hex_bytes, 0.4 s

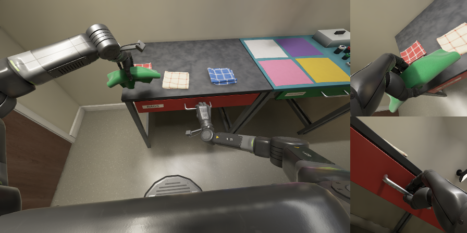R 140 656 487, -6 64 76, -6 -77 64, 0, tips 15 40 124, 22 53 126, 5 52 125, -13 57 121, -28 55 109. L -203 398 501, 0 100 2, 9 2 -100, 46, tips 17 -12 125, 20 -74 126, 4 -72 126, -12 -70 122, -28 -65 110. Base. Head -5 56. Camera 1412, 0 84 54, 100 0 0

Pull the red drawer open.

800796780800800800FFF800800800800800800800800800800800800800800800800800800800800800AD4800800800800800800800800800800800800800800800800800800800800
